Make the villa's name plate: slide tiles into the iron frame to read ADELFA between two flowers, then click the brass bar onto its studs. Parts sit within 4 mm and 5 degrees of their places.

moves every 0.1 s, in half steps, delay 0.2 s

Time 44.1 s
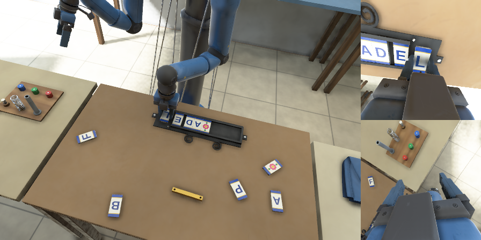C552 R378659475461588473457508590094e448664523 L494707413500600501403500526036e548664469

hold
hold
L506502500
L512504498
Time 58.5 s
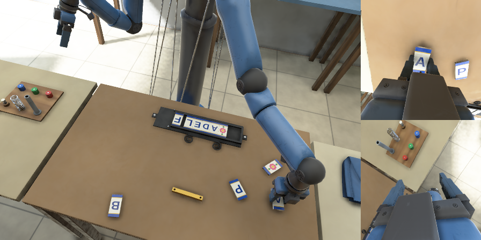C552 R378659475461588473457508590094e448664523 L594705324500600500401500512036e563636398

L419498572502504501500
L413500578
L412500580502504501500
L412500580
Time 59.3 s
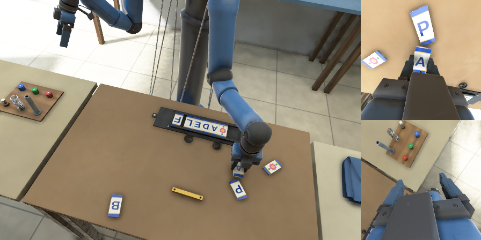C552 R378659475461588473457508590094e448664523 L560703354500600500401500517036e544660430

L412500580
L412500580501504503500
L413500578
L413502578502502501500
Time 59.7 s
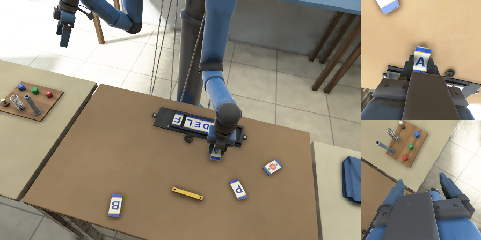C552 R378659475461588473457508590094e448664523 L539703373501600499402501519036e537665453

L410502579502504501500
L411502577
L411500577501504503500
L413500578
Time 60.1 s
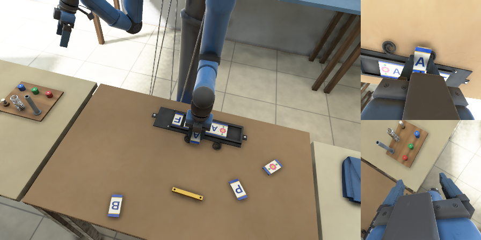C552 R378659475461588473457508590094e448664523 L519703390501600500403501522036e540665466

L417502573499502502500
L424504568500502500500
L441508553502502501500
L458514537
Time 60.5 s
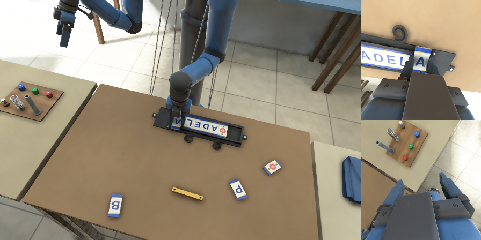C552 R378659475461588473457508590094e448664523 L503703405500600499403500524036e545664470

L477522518
L491524505
L500514500
L500504500
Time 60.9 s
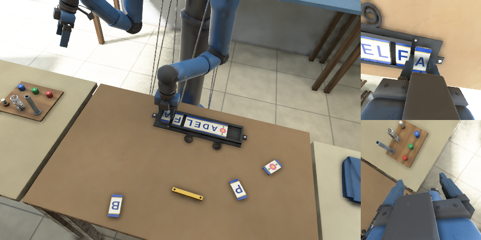C552 R378659475461588473457508590094e448664523 L493706413500600500403500525036e548664470

L500500500500502500500
hold
hold
L504502500
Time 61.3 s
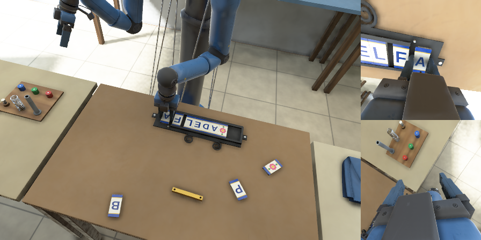C552 R378659475461588473457508590094e448664523 L493708413500600500403500525036e548664470

L510506498
L518506494
L524502495
L531500494
